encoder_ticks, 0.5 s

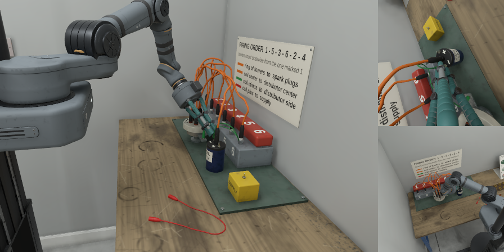R joints -40 -11 64 98 -79 63 171, 551 220 146, 44 -59 -68, -90 -24 -37, 14. Torso joints 942. Base. Camera 237 -613 515, 24 90 -37, 97 -25 3
1597,1923,2772,3160,1154,2768,3992,14,942,0,0,2048

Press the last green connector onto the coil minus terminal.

1606,1923,2808,3137,1143,2753,4007,7,942,0,0,2048
